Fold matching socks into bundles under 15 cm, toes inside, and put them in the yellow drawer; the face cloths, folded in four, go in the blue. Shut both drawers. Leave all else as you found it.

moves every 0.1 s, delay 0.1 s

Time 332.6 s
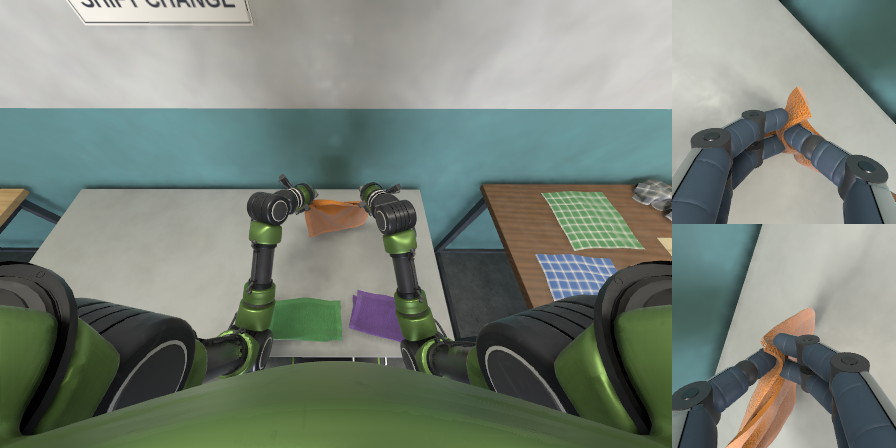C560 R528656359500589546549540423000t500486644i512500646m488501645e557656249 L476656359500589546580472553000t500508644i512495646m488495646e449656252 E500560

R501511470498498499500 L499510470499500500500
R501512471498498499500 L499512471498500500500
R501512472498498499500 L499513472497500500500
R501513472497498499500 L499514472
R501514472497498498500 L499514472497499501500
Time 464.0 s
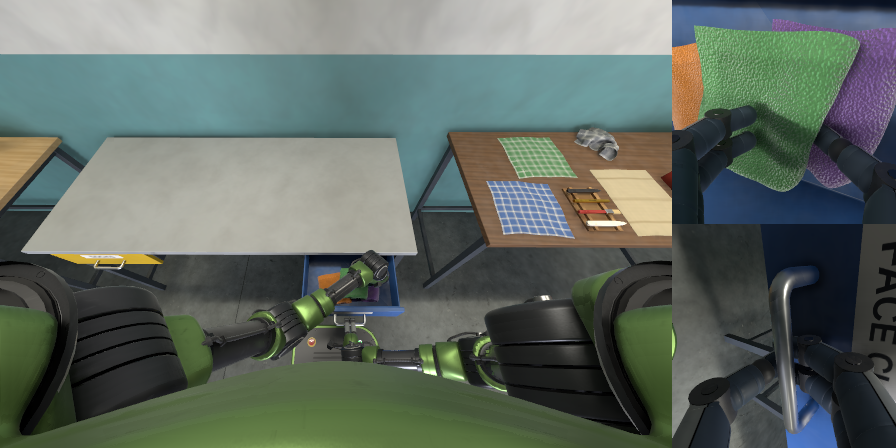C561 R511745275500564577499423564000t500499643i512500644m488500644e584650244 L526736311466594500594534500043t500531645i512470646m488470646e464652260 E500560

hold
L499498499
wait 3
L499495499500500499500
L498489499500500497500
L497483499500500495500
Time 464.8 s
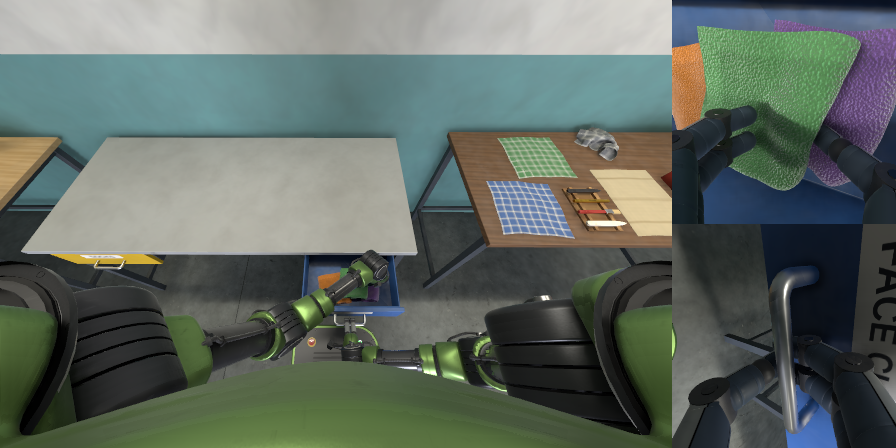C561 R511745275500564577499423564000t500499643i512500644m488500644e584650244 L526735311466594500594534500043t500531645i512470646m488470646e463652260 E500560

L495478499500500493500
L494475500500500493500
L493474500500500492500
L493474502500500492500
L492475503500500492500
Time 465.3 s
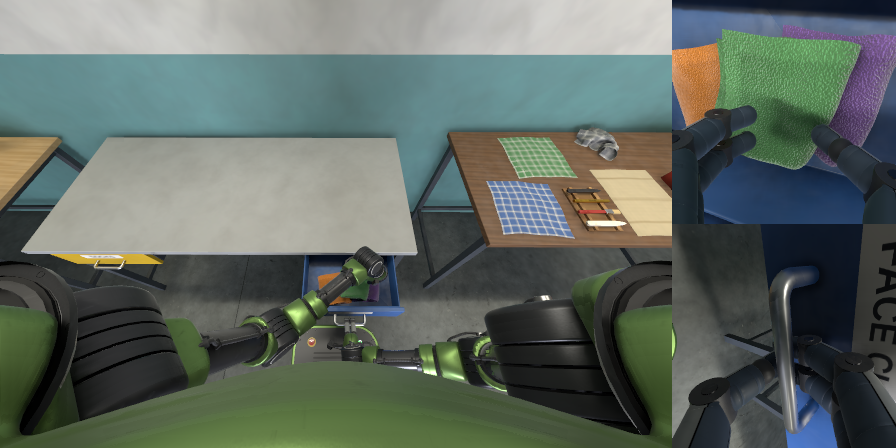C561 R511745275500564577499423564000t500499643i512500644m488500644e584650244 L525727312474596500596526500043t500531645i512470646m488470646e458654256 E500560

L491475505500500492500
L491475505500500493500
L490475506500500492500
L490476506500500492500
L489476507500500492500
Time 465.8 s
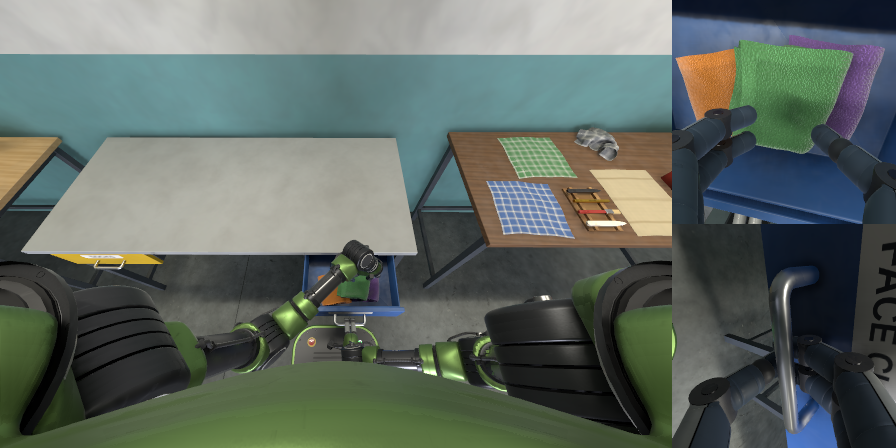C561 R511745275500564577499423564000t500499643i512500644m488500644e585650244 L522718313484599500599516500043t500531645i512470646m488470646e452655253 E500560

L489477507500500492500
L489478508500500492500
L490479507500500492500
L491483507500500493500
L492486505501500495500
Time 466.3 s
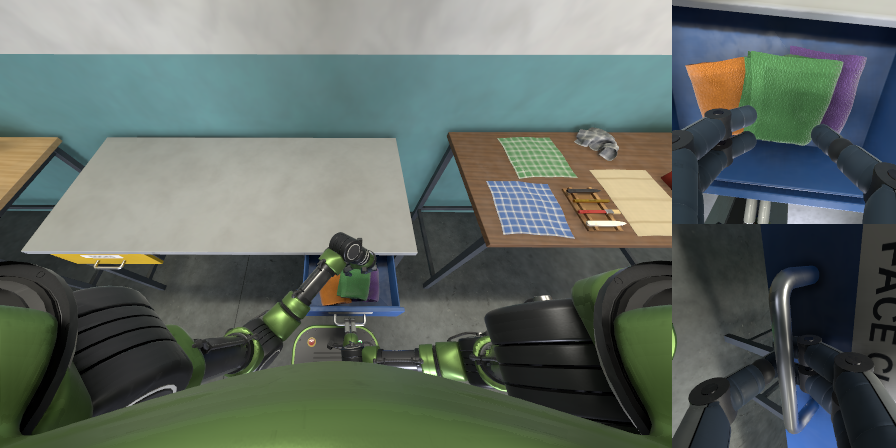C561 R511745275500564577499423564000t500499643i512500644m488500644e585650244 L518709317495600500600505500043t500531645i512470646m488470646e448655250 E500560

L495491503
L497494501500500498500
L499497500500500499500
hold
hold
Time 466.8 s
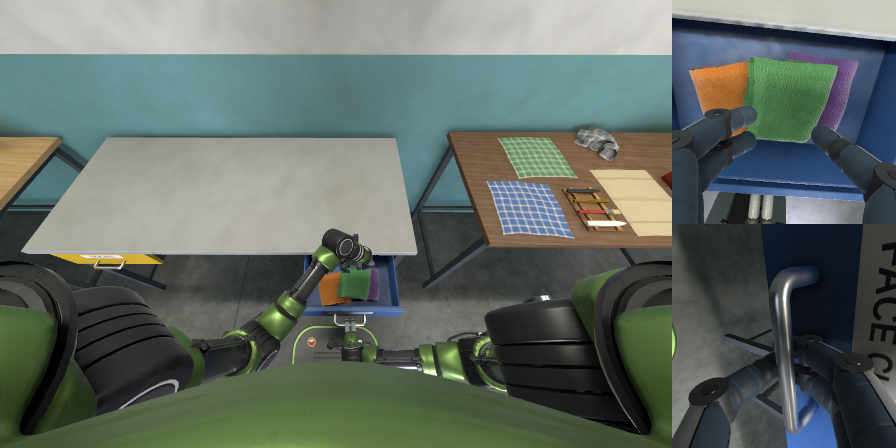C561 R511745275500564577499423564000t500499643i512500644m488500644e585650244 L517706318500600500600500500043t500531645i512470646m488470646e447656249 E500560

R499497500501501500500 L496497499501500500500t500505500i500495500m500495500
R499497504 L492495499t500513500i500487500m500487500
R499497508503500500500 L486492498502500500500t500521500i500479500m500479500
R499497512504500500500 L482490498503500500500t500519500i500480500m500481500
R499497515504500500500 L479489498504500500500i500487500m500487500
R499497517504500501500 L478488499504500500500
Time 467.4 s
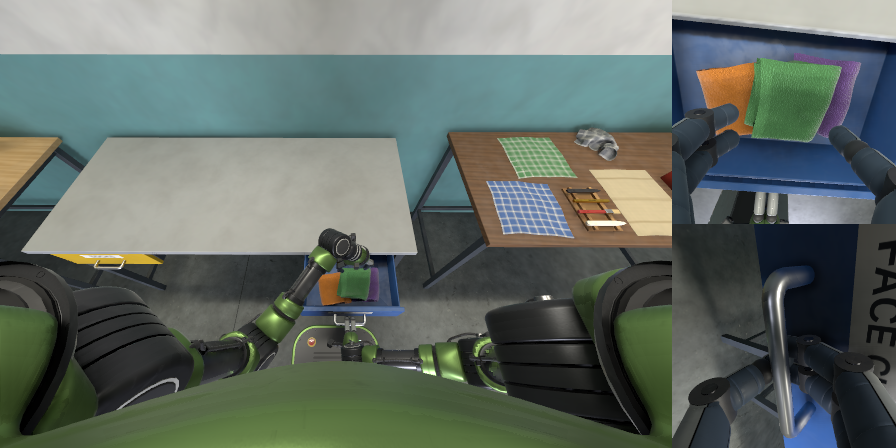C561 R511745277500562579500421562000t500499643i512500644m488499644e584651243 L513704318500600502600500500083t500551646i512451647m488451647e445656247 E500560

R499497518504500501500 L478488498504500500500
R499497518505500500500 L478488498504500500500
R499497518504500500500 L478489498
R499497518504500500500i500484490 L478490498504501500500
R499497519504500500500 L478490499
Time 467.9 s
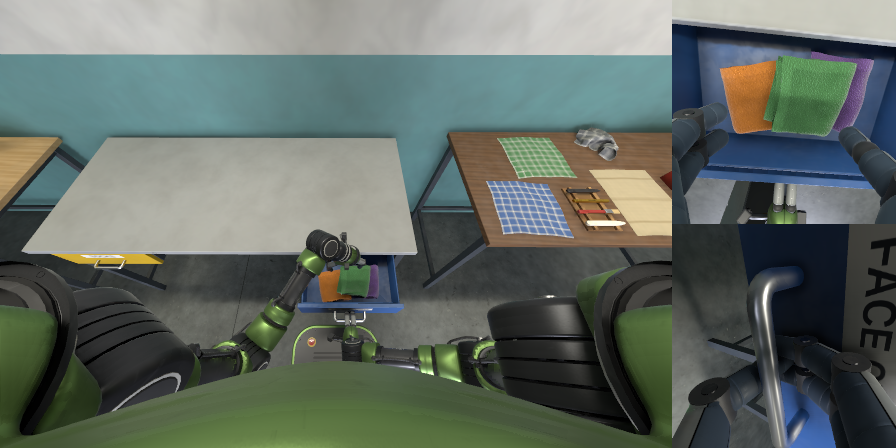C560 R510744287501557582501418557000t500499642i512497643m488497643e582651245 L505700322500600507600500499089t500554645i512447647m488447647e440656247 E500560

R499497519504500500500t500525482 L478490498504501500500
R499497519504500500500 L478490499504500501500
R499497519504500500500 L478491498504500501500
R499498519505500500500 L478491498504500501500
R499498519505500500500 L478492498504500500500
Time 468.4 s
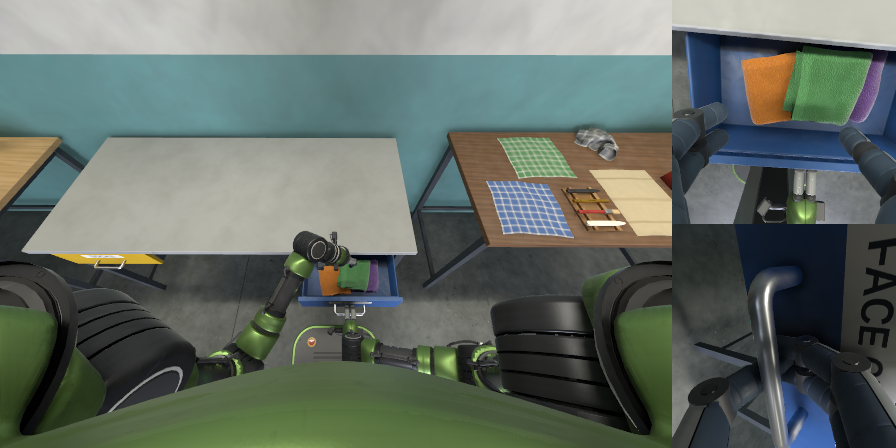C560 R511744293501553585500415553000t500499642i512497643m488497643e580651242 L496696322500599512600500498089t500554645i512447647m488447647e437656241 E500560

R499498520505500500500 L478492498504500500500
R499497520505500500500t500524483i500485490m500484490 L477492498504500500500
R499497520505500500500t500521486i500487492m500487492 L477493498503500500500
R499497519506500500500t500520488i500489493m500488493 L477493498504500500500
R499498519506500500500t500514492i500494496m500493496 L477494498
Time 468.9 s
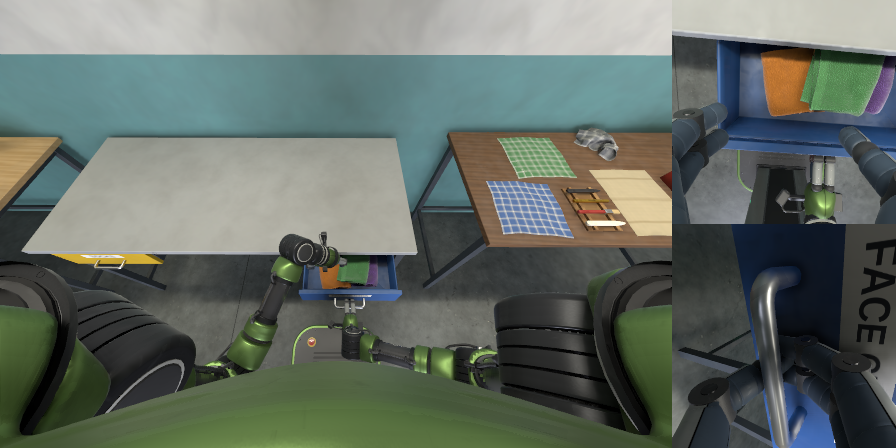C560 R511744300501547588500412547000t500499642i512498643m488497643e577652240 L487693321501598517600500498089t500554645i512447647m488447647e435655234 E500560

R499498519506500501500t500508496i500498499m500498499 L477493498504500500500
R499498520506500501500t500502499i500503501m500502501 L477494498504500501500
R499498519506500500500t500497501i500506502m500506502 L478494498504500501500
R499498515505500500500t500508495i500497498m500497498 L484496499
Rt500520487i500488493m500488492
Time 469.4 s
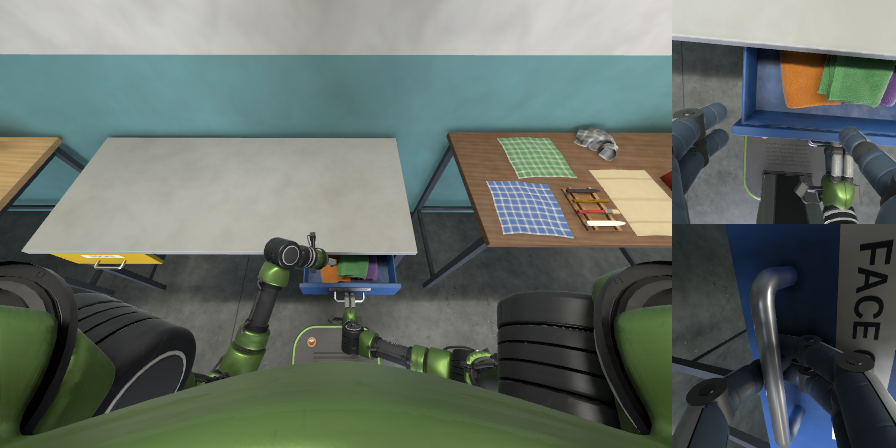C560 R511744306501542591501409541000t500497643i512500643m488499644e575653239 L479690321500598522600500498089t500554645i512447647m488447647e435654229 E500560

Rt500527482i500482490m500482489
Ri500483490
Rt500524484
Rt500524484
Ri500484490
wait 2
L500500501
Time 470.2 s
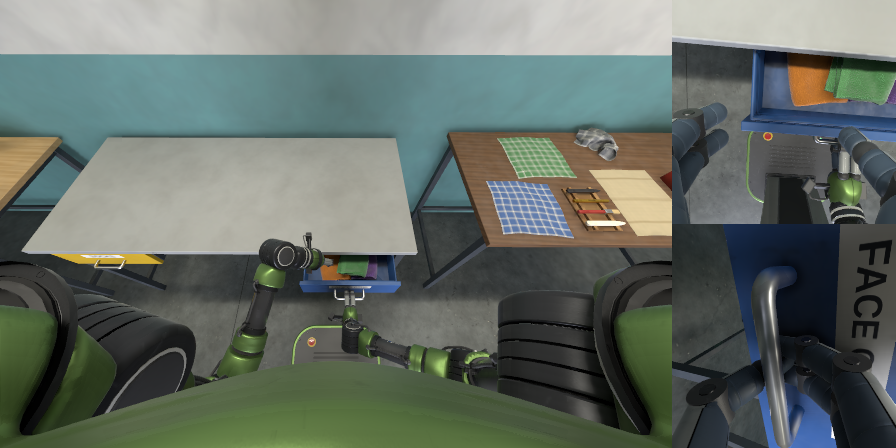C560 R511744307501539592500408539000t500499641i512497642m488497642e574653239 L477690320500597523600501498089t500554645i512447647m488447647e435654227 E500560

Rt500522486i500486492m500486492
Rt500517490i500491495m500491495
Rt500511494i500496498m500495498
Rt500506498i500501500m500499500
Rt500500501i500504502m500504502
Rt500501500i500502501m500502501
R499499506501500500500t500514492i500492496m500492495 L497500500501500499500
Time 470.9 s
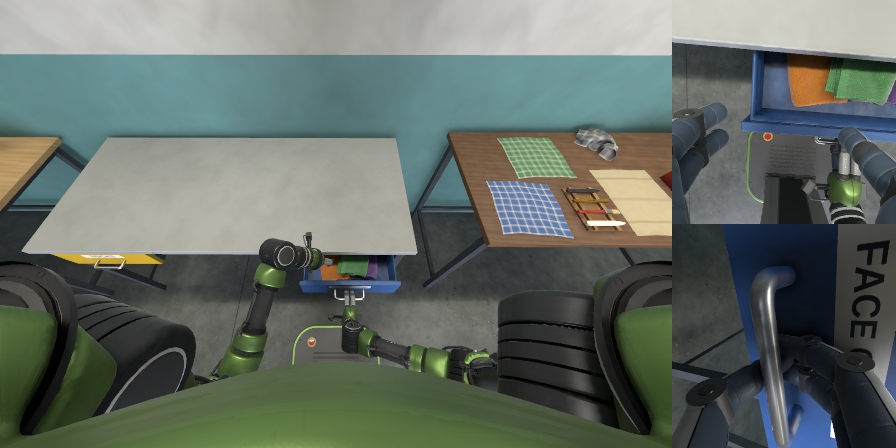C560 R511743307501539592500408539000t500498642i512500643m488500644e574653239 L477690321500597523600501498089t500554645i512447647m488447647e435654228 E500560

R499500511503500500500t500524483i500483490m500483489 L490498499502500499500
R499499515505500500500t500526482i500482489m500482489 L483496498503500500500
R498499518506500500500 L479495498504500500500
R499498519506500500500t500524484 L477495497504500500500
R498498520506500500500i500484491 L477495498504500500500
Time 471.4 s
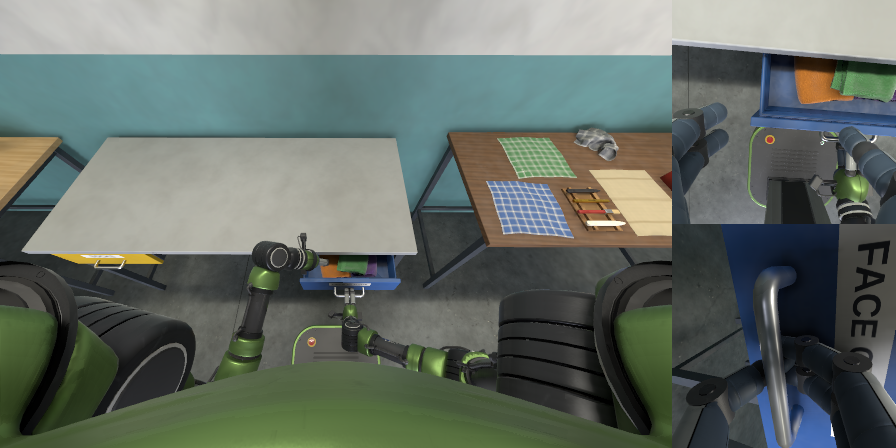C560 R511744311501534594500406534000t500500641i512498642m488497642e572653239 L471689320501596527600500498089t500554645i512447647m488447647e436653223 E500560

R499498520507500500500 L476495497504500500500
R498498521507500500500 L476495498504500501500
R499498521506500500500 L476496498504500500500
R499498521505500501500t500522486i500486492m500486492 L477497498504500500500
R499498521504500501500t500516491i500491495m500491495 L477497498504500500500
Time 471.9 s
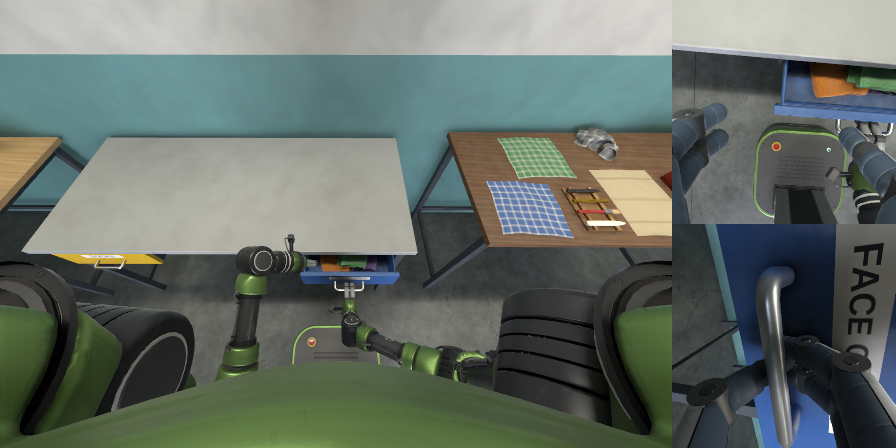C560 R511743317501527596500404527000t500500641i512497642m488497642e568654239 L463687320501595531600500498089t500554645i512447647m488447647e439651219 E500560

R499499521504500501500t500511495i500496498m500495498 L477496498504500501500
R499499521503500500500t500505498i500501500m500499500 L477497497504500501500
R499499520503500500500t500499501i500504502m500504502 L476497497504500501500
R499499521503500500500t500501500i500502501m500502501 L476497498504500500500
R499499521t500513493i500492496m500492496 L476497498504500500500
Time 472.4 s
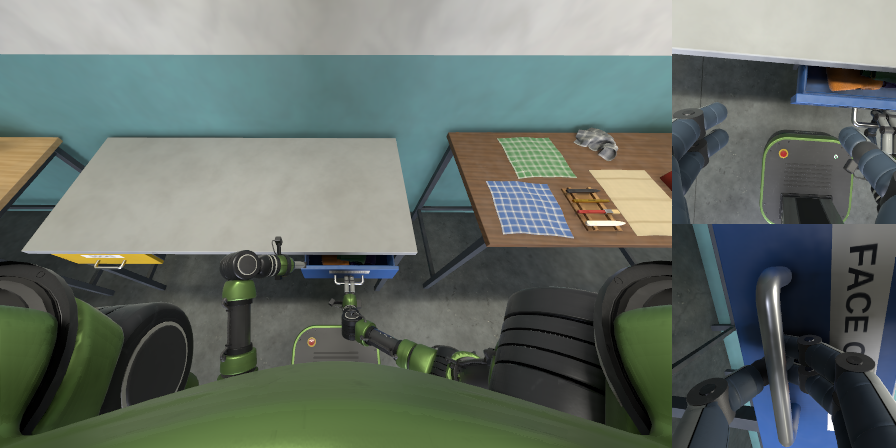C560 R511743324501523597500403523000t500499642i512500644m488500644e565655239 L454686319501593537600500498089t500554645i512447647m488447647e444650215 E500560

R499499521503500500500t500523484i500483490m500483490 L478498498504499500500
R499499521t500524483i500482489m500482489 L484498498
R499498518
R499498514502500500500 L496499500
Rt500523485m500483490
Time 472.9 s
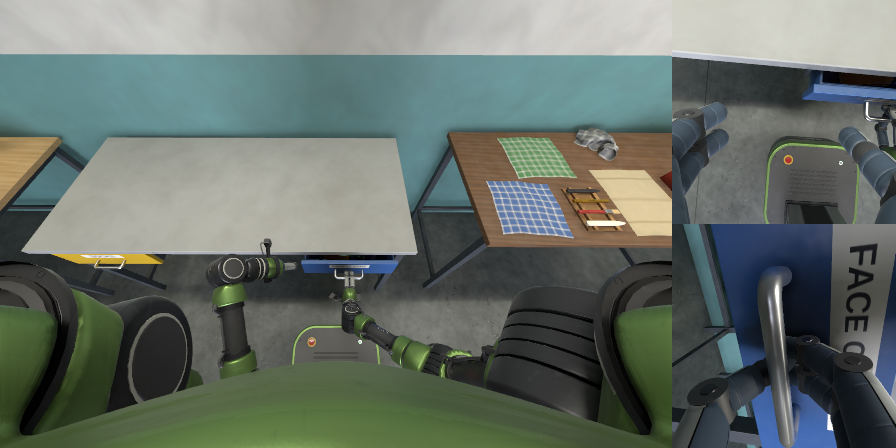C560 R511743330501521598500402521000t500501640i512498642m488498643e561655241 L448685318501591540600500498089t500554645i512447647m488447647e450649214 E500560

Ri500484491
hold
hold
R498498507m500484490
R498498510t500518488i500488493m500488493
R498498514502500501500t500512493i500493496m500493496
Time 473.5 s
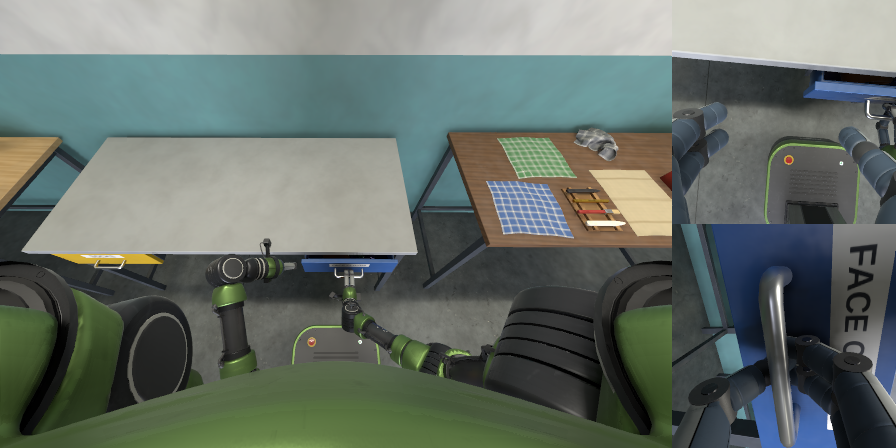C560 R511743331501520598500402520000t500501641i512498643m488498643e560655241 L447685318500591540600500499089t500554645i512447647m488447647e450649214 E500560

R499498517t500507497i500497499m500497499
R499498519503500500500t500501500i500502501m500502501
R499498520t500502499i500499500m500499500
R499499519502500500500t500514491i500490495m500490495
R499499518t500523483i500482489m500482489
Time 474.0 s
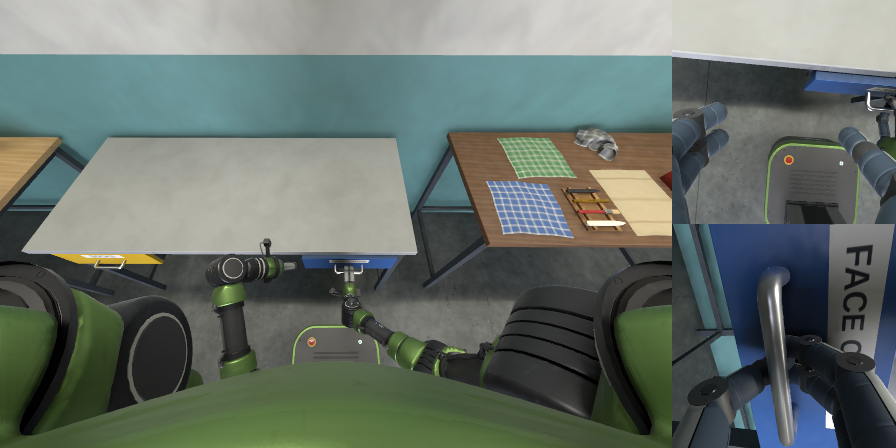C560 R511743335501518598500402518000t500500641i512500643m488500643e557656243 L447685318500591540600500499089t500554645i512447647m488447647e450649214 E500560

R499499516502500500500
R498498514
R498498511t500522486i500484491
hold
hold
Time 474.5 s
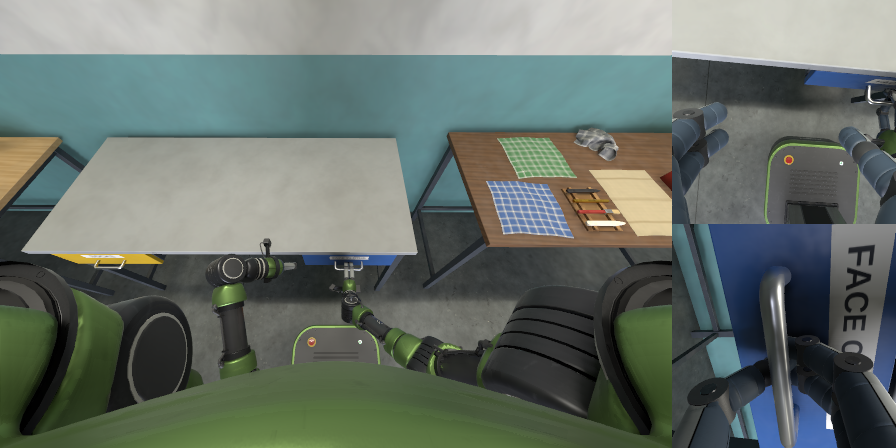C560 R511743339501516599499401516000t500501640i512498642m488498642e555656245 L447685318500592540600500499089t500554645i512447647m488447647e450649214 E500560

Rt500522485m500483490
Ri500483490
hold
R499498506t500517489i500488493m500487493
R499498507t500512493i500492496m500492496
R499498509t500506497i500497499m500497499
R498498511t500501500i500502501m500501501
R498498512t500502499i500500501
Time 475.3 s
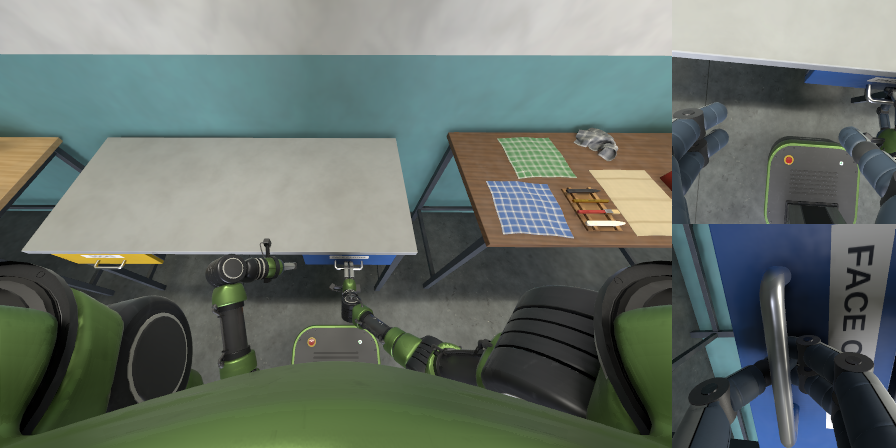C560 R511743340501516599499401516000t500501640i512499643m488499643e554656245 L447685318500591540600500499089t500554645i512447647m488447647e450649214 E500560

Rt500513492i500490495m500490495
Rt500522485i500483490m500483490
Ri500483490
hold
Rt500522486i500483490m500483490
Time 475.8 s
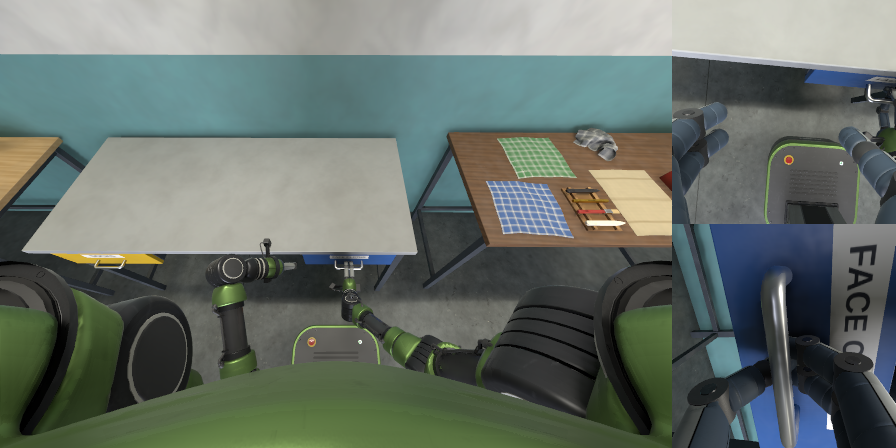C559 R511743340501516599499401516000t500501639i512498642m488498642e554656246 L447685319500591540600500499089t500554645i512447647m488447647e450649215 E500560

hold
Rt500521487i500484491m500484491
R498497508t500509495i500496497m500495497
R498497504t500484504i500518503m500518503
R498497500t500467506i500528504m500528504
R499498496
R499499493t500470505i500527505m500526505
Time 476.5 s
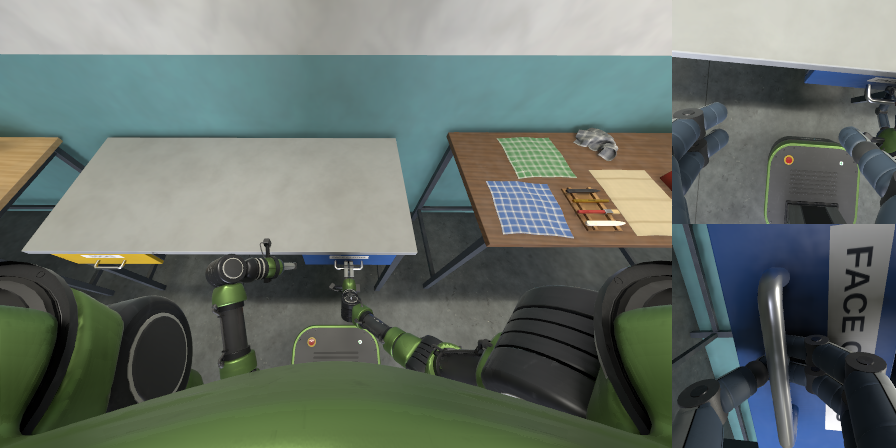C560 R511743340501516599499401516005t500486643i512508642m488508642e554656245 L447685319500592540600500499089t500554645i512447647m488447647e450649214 E500560

R499498494i500527504m500527504
R499499495i500525502m500525502
Rt500498500i500521501m500522501
Ri500515500m500515500
R500500500
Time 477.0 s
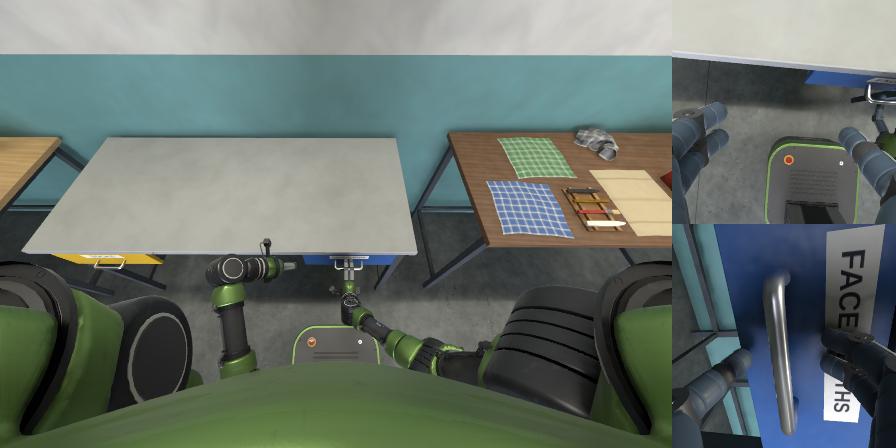C560 R511743337501515599500401515056t500466645i512539646m488539646e556656244 L447685318500592540600500499089t500554645i512447647m488447647e450649214 E500560

Ri500504501m500505501
Ri500500501m500501501
Ri500497501m500498501
Ri500495501m500496501
Ri500494501m500495501
Ri500493500m500494500
Ri500493500m500493500
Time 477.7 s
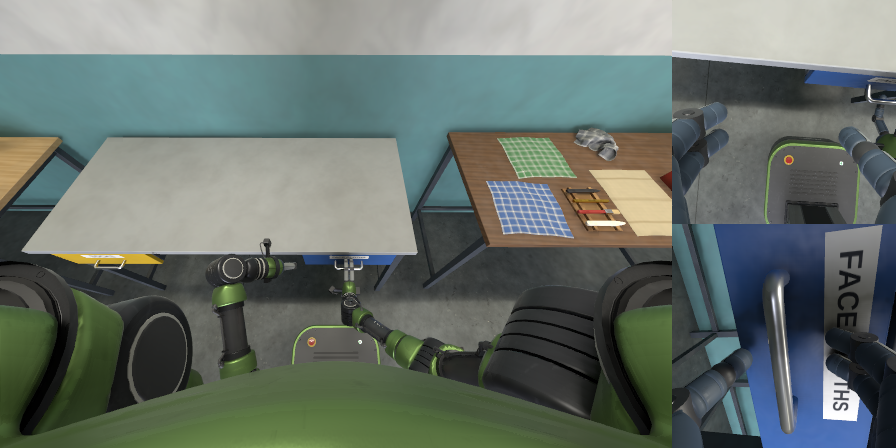C560 R511743337501515599500401515058t500466645i512540647m488541647e556656244 L447685318500592540600500499089t500554645i512447647m488447647e450649214 E500560

Rm500493500
R500500500m500494500
Ri500498499m500495500
hold
Rm500500499
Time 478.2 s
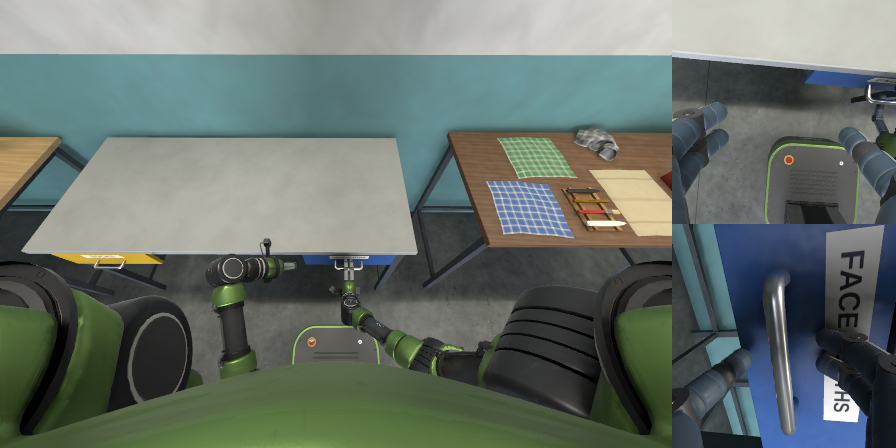C560 R511743337501515599500401515050t500466645i512533647m488532647e556656243 L447685318500592540600500499089t500554645i512447647m488447647e450649214 E500560

R500500499t500496500i500504500m500505500
R500500494t500488500i500513500m500514500
R500500487t500481500i500520500m500521500
R500500479i500517500
R500499474
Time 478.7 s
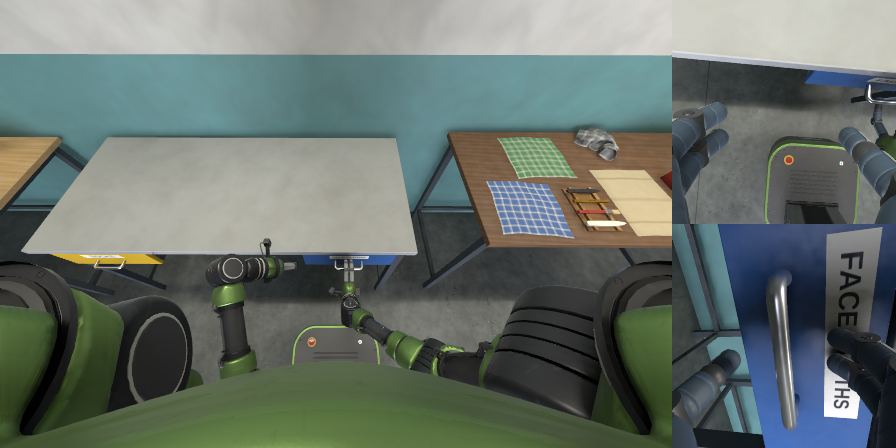C560 R511743335501516599500401516077t500452646i512546647m488546647e556656243 L447685318500592540600500499089t500554645i512447647m488447647e450649214 E500560

R500499471
R501499470
R503498470
R504496471
R507493471
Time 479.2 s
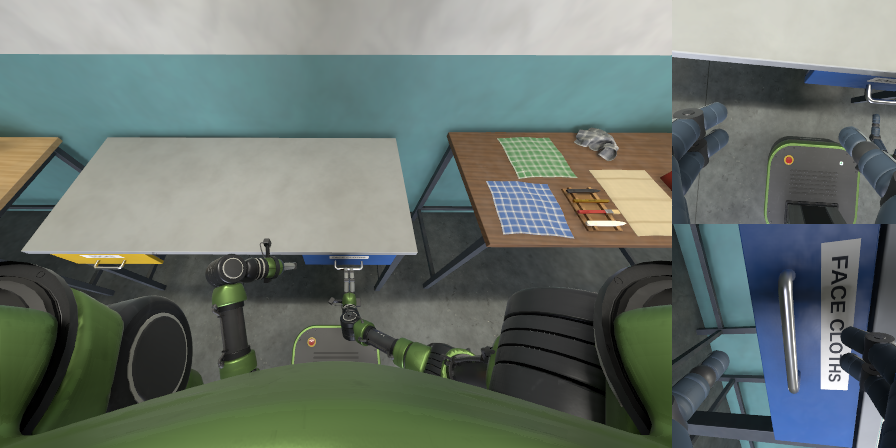C560 R511742324501516599500401516089t500446645i512552647m488553647e562655241 L447685318500592540600500499089t500554645i512447647m488447647e450649214 E500560

R508490472
R510488473
R510486475
R510484477
R510483480
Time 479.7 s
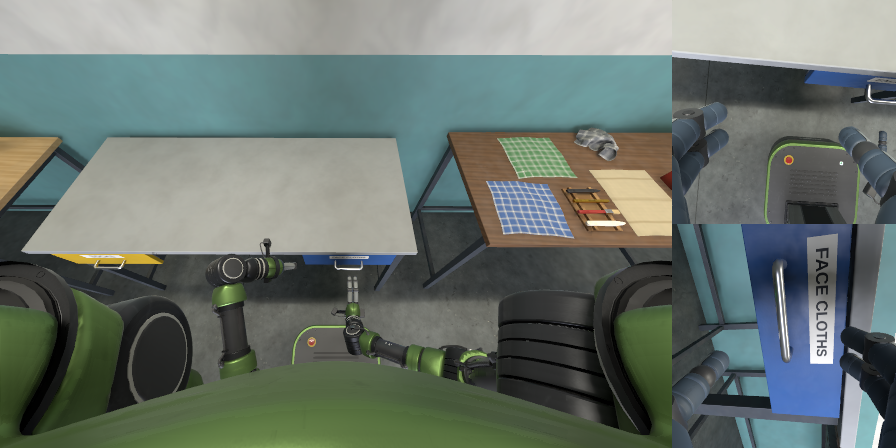C560 R514739314501516599500401516089t500446645i512552647m488553647e571654239 L447685318500592540600500499089t500554645i512447647m488447647e450649214 E500560

R509484484
R508486488
hold
R503494496
hold
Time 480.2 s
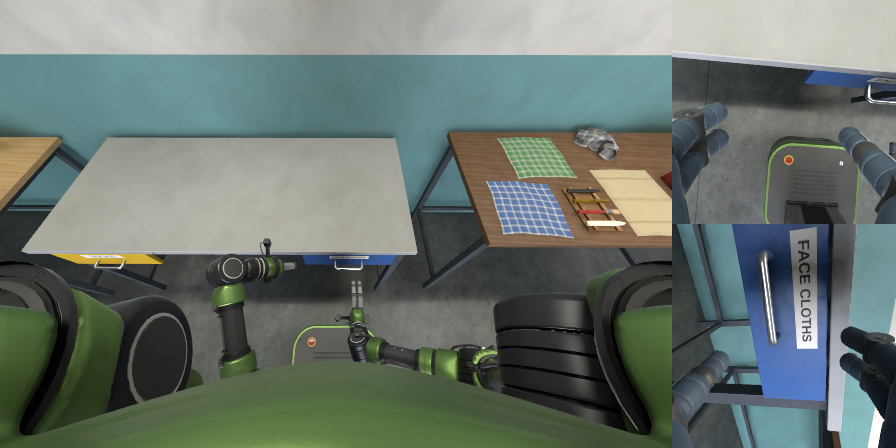C560 R517733308501516599500401516089t500446645i512552647m488553647e580651240 L447685318500592540600500499089t500554645i512447647m488447647e450649214 E500560

hold
hold
hold
hold
hold
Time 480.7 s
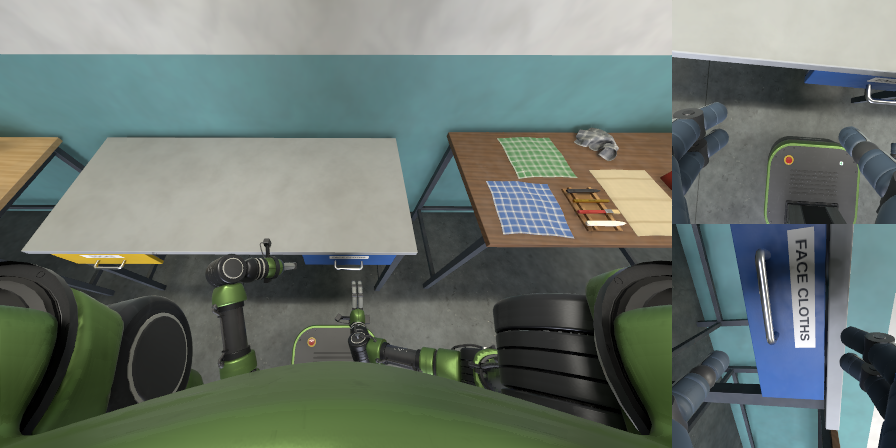C560 R517733308501516599500401516089t500446645i512552647m488553647e581651240 L447685318500592540600500499089t500554645i512447647m488447647e450649214 E500560

hold
hold
hold
hold
hold
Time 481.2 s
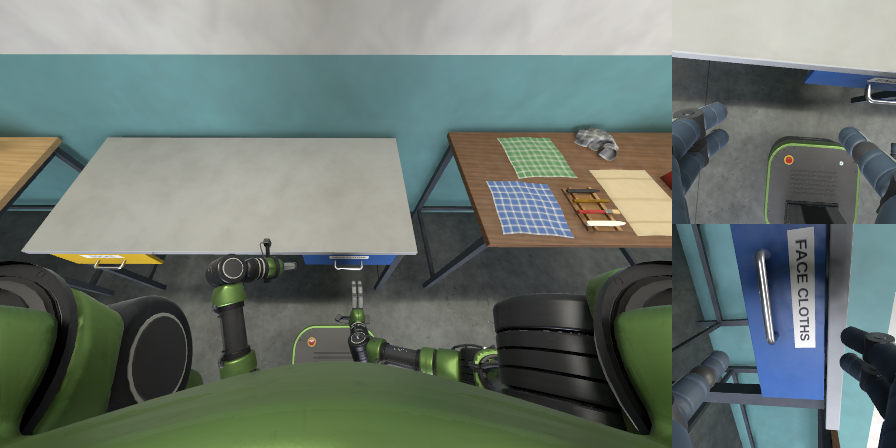C560 R517733308501516599500401516089t500446645i512552647m488553647e581651240 L447685318500592540600500499089t500554645i512447647m488447647e450649214 E500560

done
